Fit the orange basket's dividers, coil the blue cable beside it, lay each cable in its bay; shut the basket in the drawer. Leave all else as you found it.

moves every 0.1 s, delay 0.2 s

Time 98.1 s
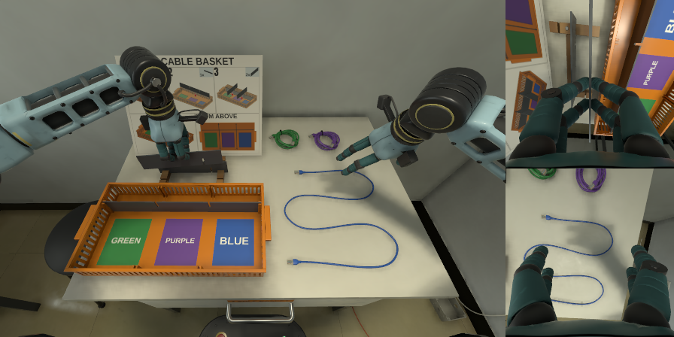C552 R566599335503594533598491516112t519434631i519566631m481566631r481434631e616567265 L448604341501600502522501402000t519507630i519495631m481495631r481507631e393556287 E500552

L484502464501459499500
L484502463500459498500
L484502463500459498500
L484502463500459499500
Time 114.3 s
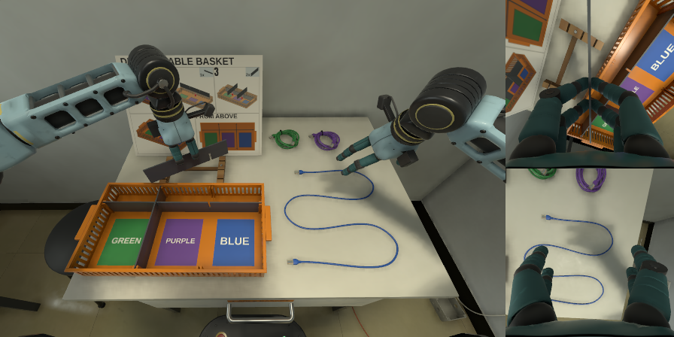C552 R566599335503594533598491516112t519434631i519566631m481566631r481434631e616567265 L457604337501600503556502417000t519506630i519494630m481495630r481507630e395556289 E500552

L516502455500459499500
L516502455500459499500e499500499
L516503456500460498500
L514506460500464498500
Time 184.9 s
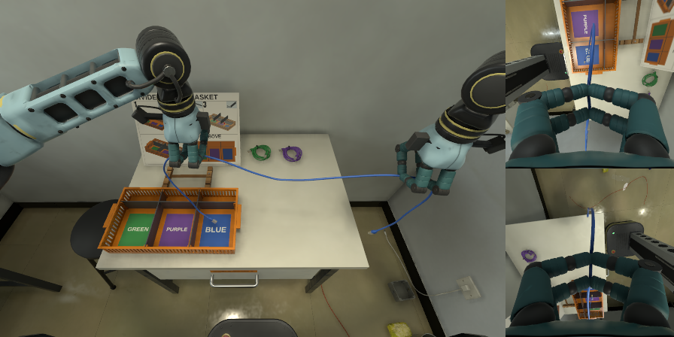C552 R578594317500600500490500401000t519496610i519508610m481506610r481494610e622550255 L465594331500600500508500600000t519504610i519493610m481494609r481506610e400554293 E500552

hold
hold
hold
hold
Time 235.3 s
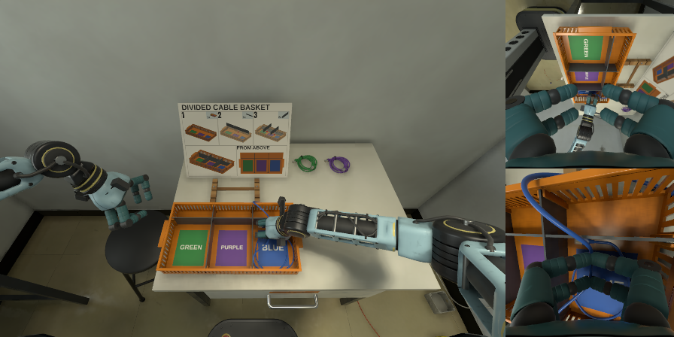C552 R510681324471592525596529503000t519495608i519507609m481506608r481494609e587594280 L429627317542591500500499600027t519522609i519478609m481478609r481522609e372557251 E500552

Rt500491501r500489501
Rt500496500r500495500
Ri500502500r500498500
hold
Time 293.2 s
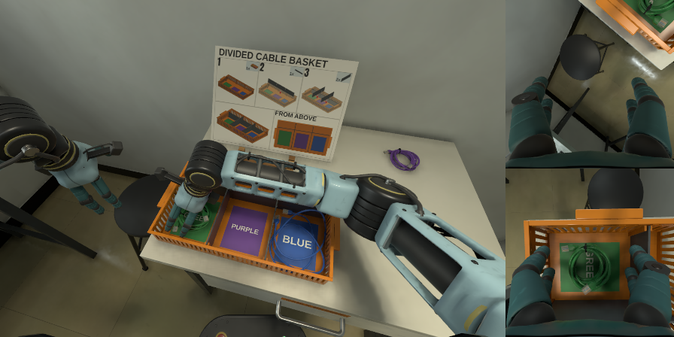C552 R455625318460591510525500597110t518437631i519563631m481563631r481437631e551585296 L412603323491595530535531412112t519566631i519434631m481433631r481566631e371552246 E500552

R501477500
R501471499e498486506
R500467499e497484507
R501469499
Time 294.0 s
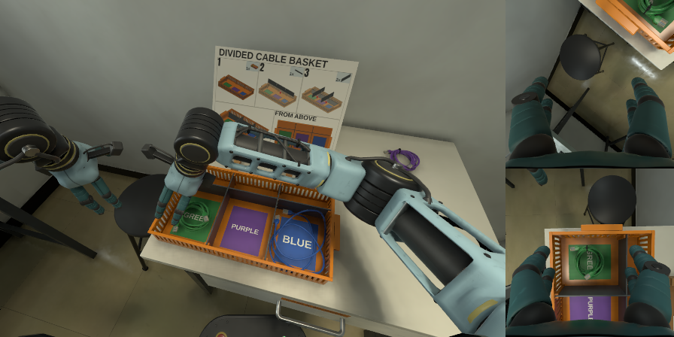C552 R455609319460591510525500597110t518437631i519563631m481563631r481437631e550578299 L412603323491595530535531412112t519566631i519434631m481433631r481566631e371552246 E500552

hold
R514499503500504500500t500504500i500496500m500496500r500504500
R528499508499508499500t500503501i500494502m500493502r500506502
R545499513499513498500t500503500i500497500m500496500r500504500
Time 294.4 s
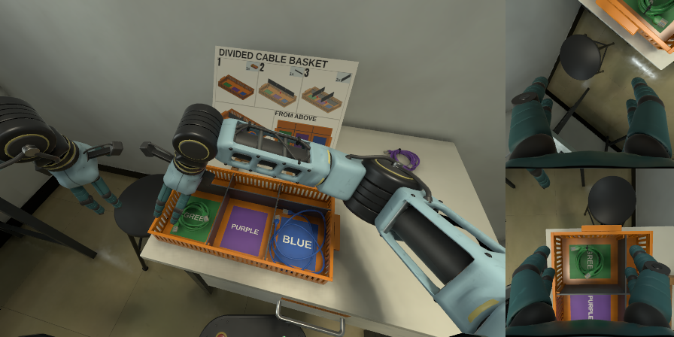C552 R456609319460591510526500597108t518438631i519562631m481563631r481437631e551578299 L412603323491595530535531412112t519566631i519434631m481433631r481566631e371552246 E500552

R556500517498516498500t500504501i500493502m500493502r500507502
R562500518498519497500t500501499i500500499m500500499r500500499
R564500519498519497500t500503501i500493501m500493501r500506501e546499493
R564500519498519497500t500498499i500503499m500503499r500497499e543496492
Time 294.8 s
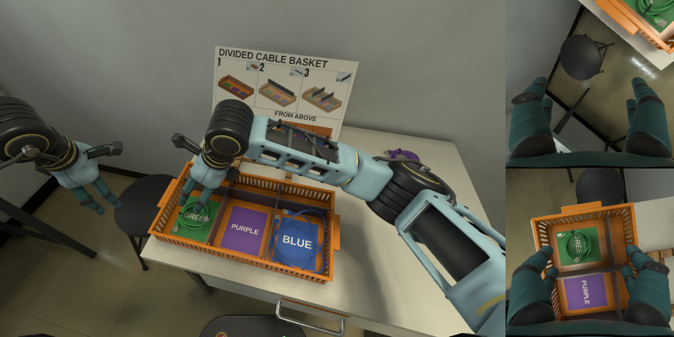C552 R477608325465592517546501589099t518442632i519557632m481556632r481443632e565580298 L412603323491595530535531412112t519566631i519434631m481433631r481566631e371552246 E500552

R564500519497519497500t500499499i500503499
R564500519497519496500
R564500520497520496500r500498499
R565500520498520496500
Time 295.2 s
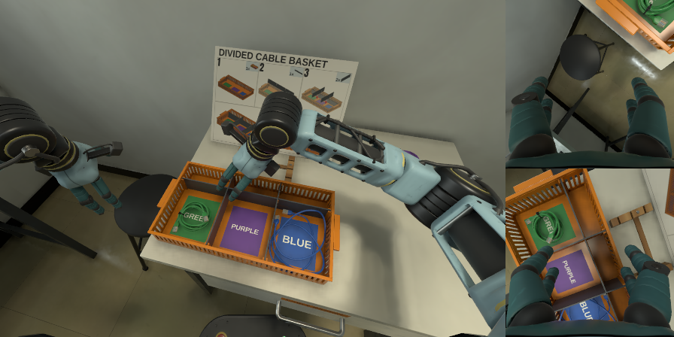C552 R496609332472594521563502578101t518441631i519558631m481558632r481442632e580579294 L412603323491595530535531412112t519566631i519434631m481433631r481566631e371552246 E500552

R565500519498520497500
R565500519498519497500
R564499519498519497500e529490484
R564500520498519497500e527488484
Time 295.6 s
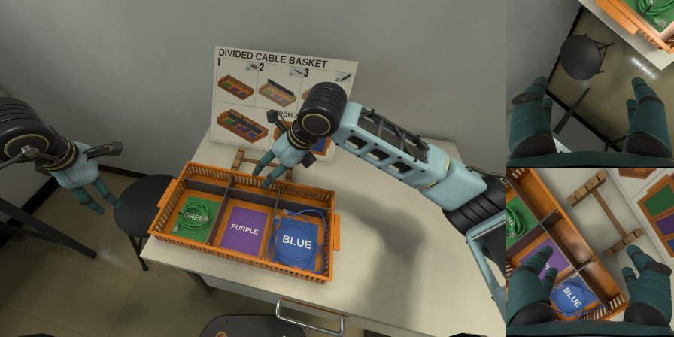C552 R519609339480595524580502560102t518441631i519559631m481559631r481441631e593577288 L412603323491595530535531412112t519566631i519434631m481433631r481566631e370552246 E500552

R564499520499520497500
R564499519500519498500
R564500519502519498500
R563500518503519499500
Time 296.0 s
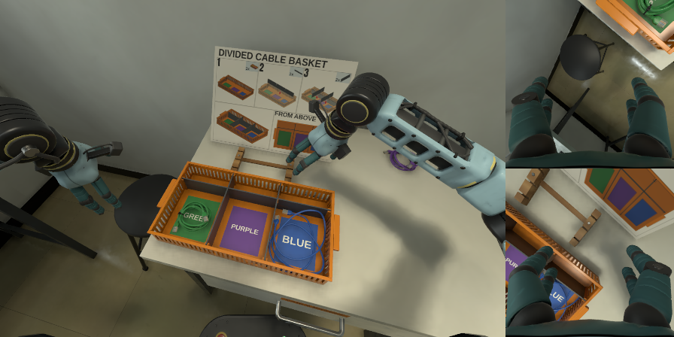C552 R542609347489596526592500540102t518441631i519559631m481559631r481441631e603574282 L412603323491595530535531412112t519566631i519434631m481433631r481566631e370552246 E500552

R563499519504519499500
R563499518504519499500
R563500519504519500500
R563500519504519500500
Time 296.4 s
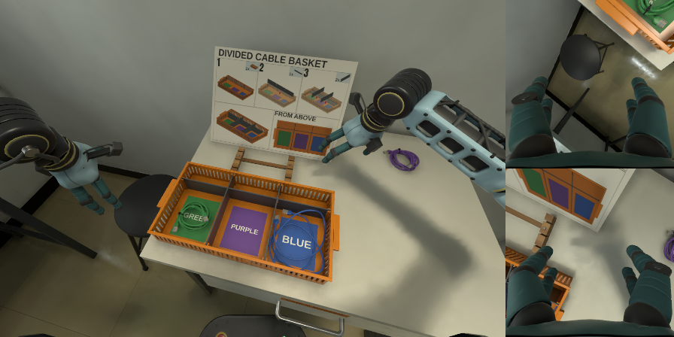C552 R567609355497595532599499514102t519441631i519559631m481559631r481441631e609571275 L412603323491595530535531412112t519566631i519434631m481433631r481566631e370552246 E500552

R563499519504519499500e508492492
R563499519504519499500e506492495
R563499519504520499500
R562499519504520499500
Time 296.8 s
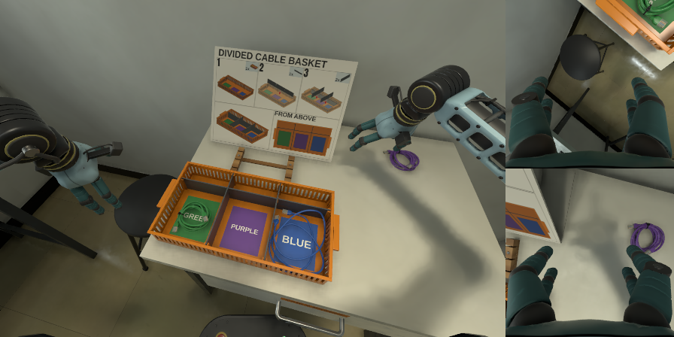C552 R587609361503594535600499494102t518441631i519559631m481559631r481441631e613569271 L412603323491595530535531412112t519566631i519434631m481433631r481566631e370552246 E500552

R562500519504519499500
R562500519504520499500
R559502518504519499500
R545509513504514499500
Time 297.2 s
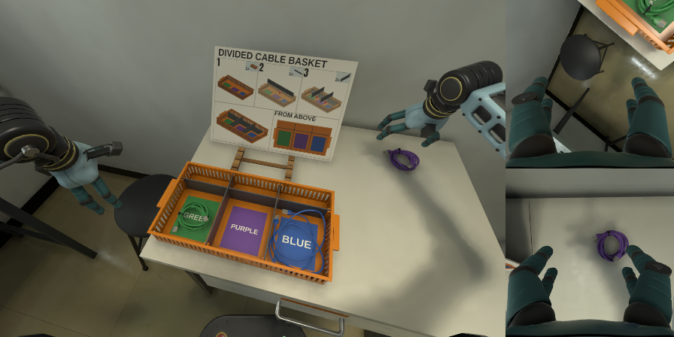C552 R610609369512592537595499470102t518441631i519559631m481559631r481441631e612568273 L412603323491595530535531412112t519566631i519434631m481433631r481566631e370552246 E500552

R527516508503508499500
R512514503
hold
hold
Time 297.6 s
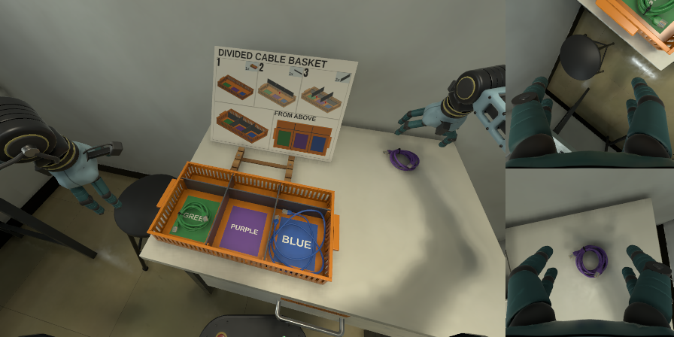C552 R622613372517591537591500458102t518441631i519559631m481559631r481441631e610569275 L412603323491595530535531412112t519566631i519434631m481433631r481566631e370552246 E500552

hold
hold
hold
hold
R499499500
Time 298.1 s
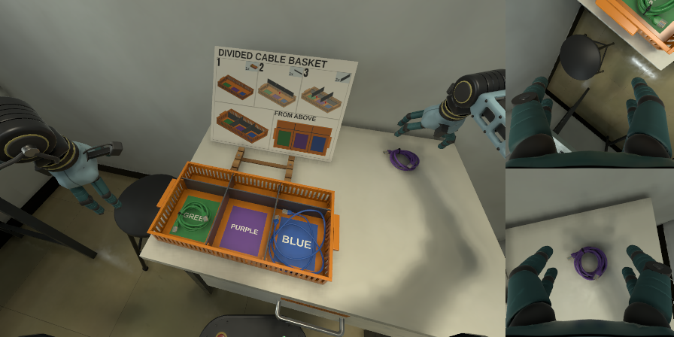C552 R622614373518591538591500457102t519441631i519559631m481559631r481441631e610569275 L412603323491595530535531412112t519566631i519434631m481433631r481566631e370552246 E500552

hold
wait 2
R500520501
R500539503499501500500
R500546503
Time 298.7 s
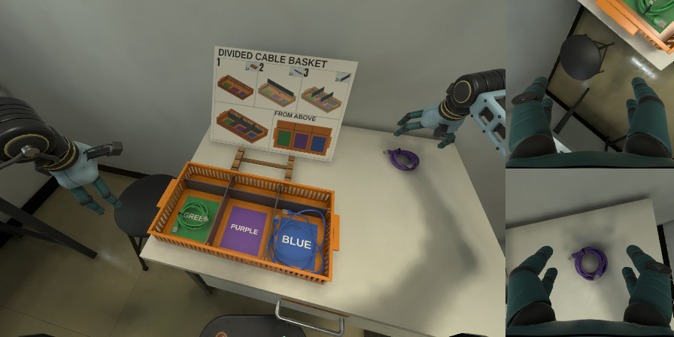C552 R622617373518591538591500457102t518441631i519559631m481559631r481441631e609570276 L412603323491595530535531412112t519566631i519434631m481433631r481566631e370552246 E500552

R500541502
R500533500e493509503
R500527499e494507502
R500516499e496504501
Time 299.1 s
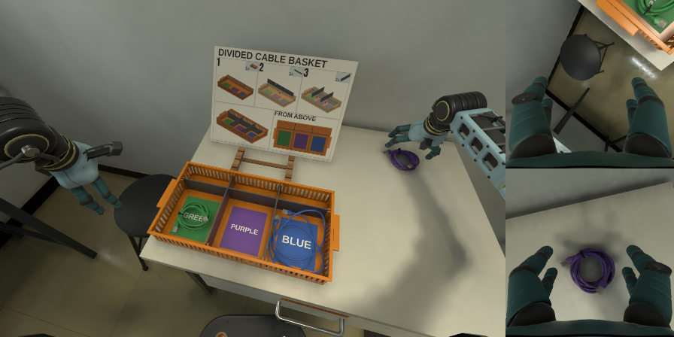C552 R622632374518591537590500457102t518441631i519559631m481559631r481441631e606575278 L412603323491595530535531412112t519566631i519434631m481433631r481566631e370552245 E500552

Re497503501
hold
hold
hold
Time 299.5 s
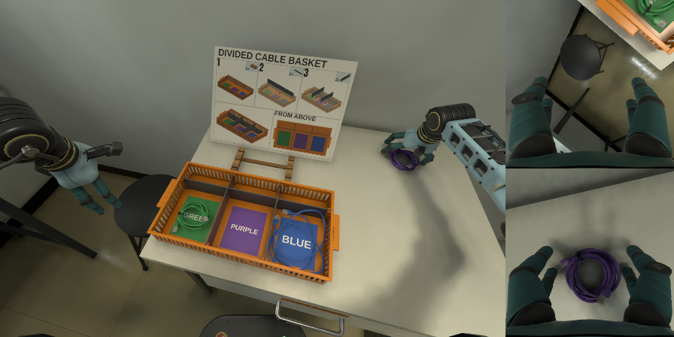C552 R623635374518591537590500457102t518441631i519559631m481559631r481440631e605576278 L412603323491595530535531412112t519566631i519434631m481433631r481566631e370552246 E500552

R500500499t500513500i500488500m500489500r500512500
hold
Rt500512500i500488500m500489500r500504500
Rt500512500i500489500m500489500r500495500
Rt500513500i500488500m500489500
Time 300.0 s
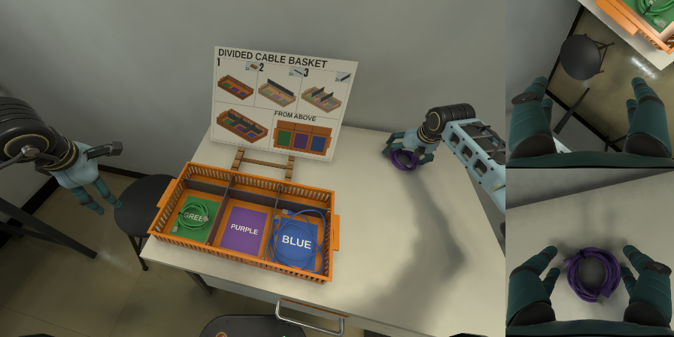C552 R623635374518591537590500457082t519452631i519550631m481551631r481448631e605576278 L412603323491595530535531412112t519566631i519434631m481433631r481566631e370552246 E500552

Rt500512500i500489500m500489500
Rt500505500i500489500m500489500
Rt500503500i500495500m500490500
Ri500496500m500495500
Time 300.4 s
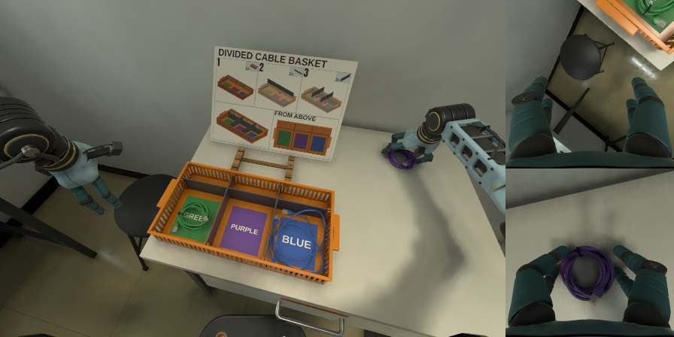C552 R623635374518591537590500457056t519466631i519538631m481540631r481442631e605576278 L412603323491595530535531412112t519566631i519434631m481433631r481566631e370552246 E500552

Rt500501500m500499499r500502500
Rt500505500i500493499m500494499r500509502
Rt500501500i500499500m500497500r500505500
Rm500498500r500512500
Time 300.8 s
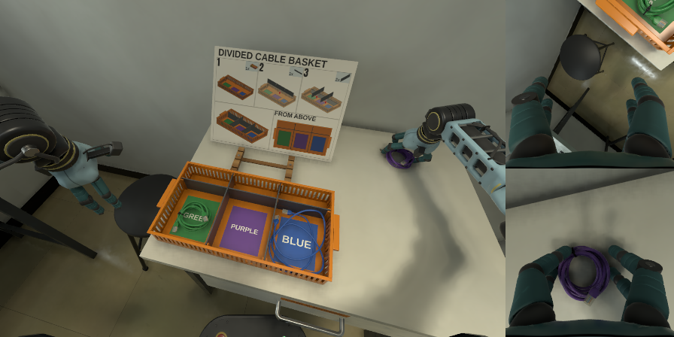C552 R623635374518591537590500457048t519468631i519532631m481534631r481443631e605576278 L412603323491595530535531412112t519566631i519434631m481433631r481566631e370552246 E500552

Rt500498500
Rr500511500
Rr500512500
Rr500512500
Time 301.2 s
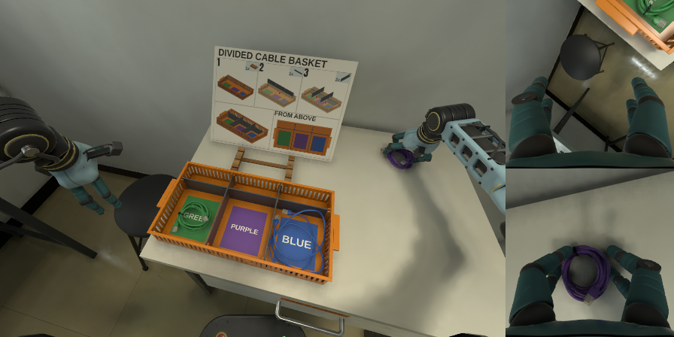C552 R623635374518591537590500457047t519468631i519532631m481534631r481450631e605576278 L412603323491595530535531412112t519566631i519434631m481433631r481566631e370552246 E500552

Rr500506500
Rt500505499i500492498m500491499r500507500
Rt500502500i500497500m500497500r500503501
Rt500506499i500490498m500489499r500512500
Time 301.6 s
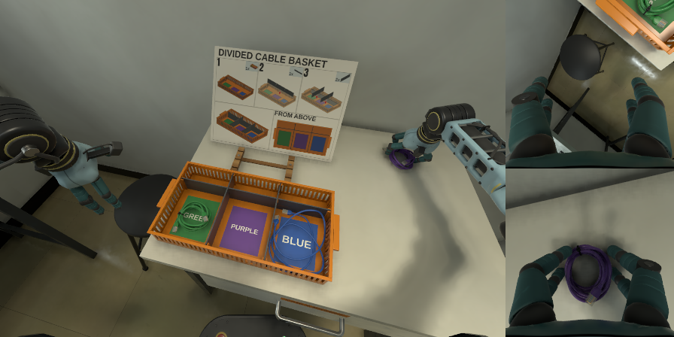C552 R623635374518591537590500457046t519469631i519531631m481536631r481454631e605576278 L412603323491595530535531412112t519566631i519434631m481433631r481566631e370552246 E500552

Rt500501500i500499500m500497500r500503500
Rt500505499i500492499m500490499r500512500
Rt500495501i500507501m500497500r500516500
Rr500519500
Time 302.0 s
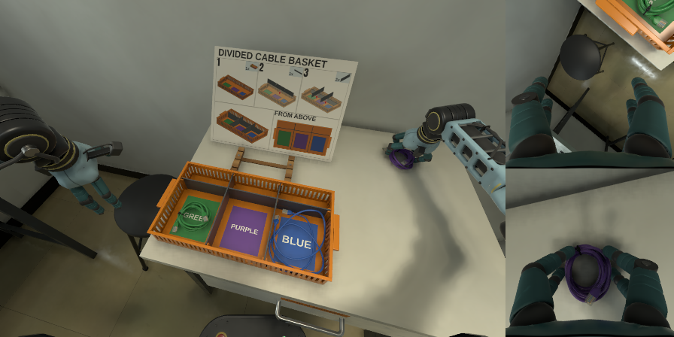C552 R623635374518591537590500457036t519473630i519525630m481535631r481454631e605576278 L412603323491595530535531412112t519566631i519434631m481433631r481566631e370552246 E500552

Rm500496500r500520499
Rr500519498
Rm500492500r500519498
Rm500490499r500518497
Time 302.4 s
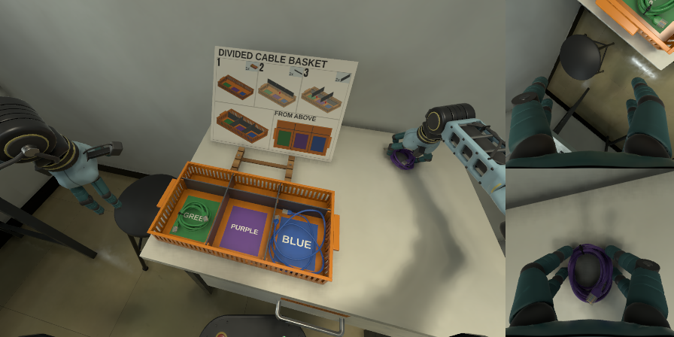C552 R623635374518591537590500457047t519468631i519531631m481538631r481463632e605576278 L412603323491595530535531412112t519566631i519434631m481433631r481566631e370552246 E500552

Rm500489499r500517497
Rm500488499r500516497
R500490499m500487499r500516497
R500476499m500486498
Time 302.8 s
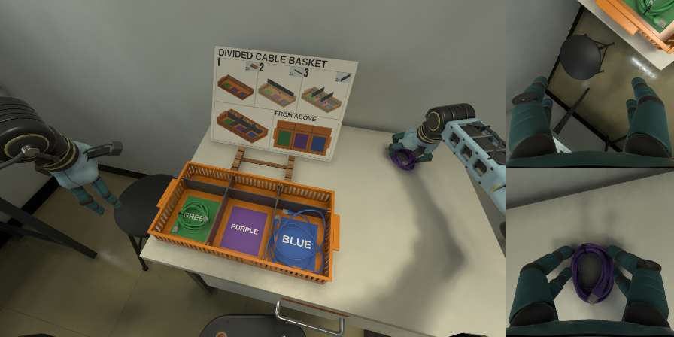C552 R623635374518591537590500457047t519468631i519532631m481538631r481467631e605576278 L412603323491595530535531412112t519566631i519434631m481433631r481566631e370552246 E500552

R500457499m500486498
R499444498m500486498
R488444493499495500500m500487498e511481495
R473453486498489500500m500487498r500511498
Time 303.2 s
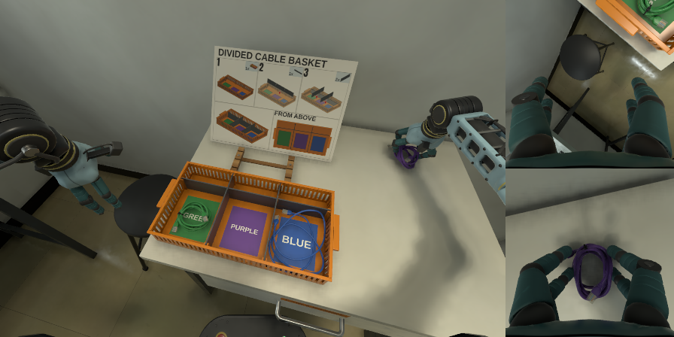C552 R622625374518591537590500457047t519468631i519532631m481534631r481471631e607572277 L412603323491595530535531412112t519566631i519434631m481433631r481566631e370552245 E500552

R457469479497483501500r500510498
R446485474496480501500r500509498
R441495471495478501500m500490499
R439499470495477501500r500509498
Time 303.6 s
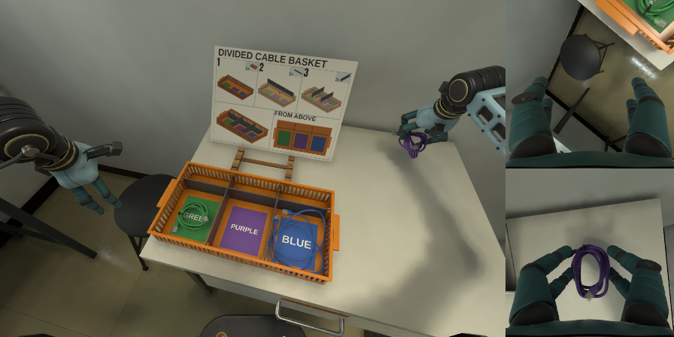C552 R610610368512592537596498473047t519468631i519532631m481531631r481471631e612568272 L412603323491595530535531412112t519566631i519434631m481433631r481566631e370552246 E500552

R439499470495476501500m500491499r500508499
R439500470495476501500
R438500470495476501500m500492499r500508499e500500500
R438500470494477501500
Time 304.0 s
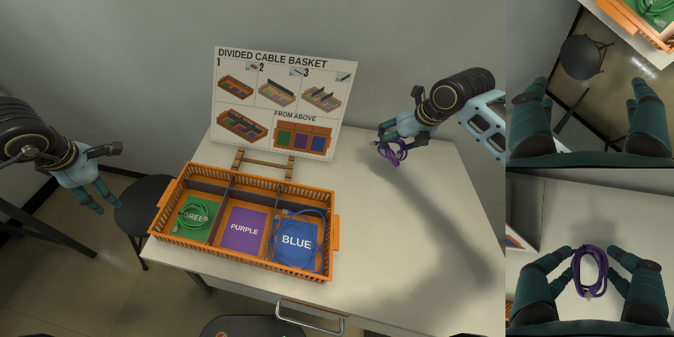C552 R591610359503594535600497497047t519468631i519532631m481530631r481469631e615569268 L412603323491595530535531412112t519566631i519434631m481433631r481566631e370552246 E500552

R438500470494477501500m500493499
R438500470495476501500r500509498
R438500470496476502500r500508498
R438499470497476502500m500494499
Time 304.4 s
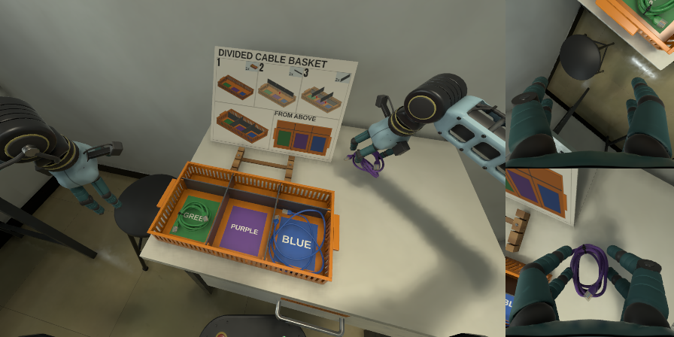C552 R569610349494595529597498525047t519468631i519532631m481530631r481469631e613570270 L412603323491595530535531412112t519566631i519434631m481433631r481566631e370552246 E500552

R439499470499476503500
R439500470501476503500
R439500469502477504500m500494499e486509514
R439500469502477504500m500495499e483509516
